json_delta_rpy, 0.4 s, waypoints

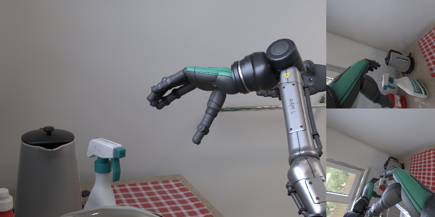R 443 -16 405, 30 94 14, 93 -26 -26, 96, tips 15 -12 123, 21 106 124, 4 106 125, -13 107 122, -28 104 102. L 587 176 317, 49 37 -79, -85 40 -35, 96, tips 15 12 123, 21 -106 124, 4 -107 125, -13 -107 122, -27 -102 104. Camera 299 895 525, 39 -89 -24, -91 -42 6

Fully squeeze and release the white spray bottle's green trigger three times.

{"done": true}
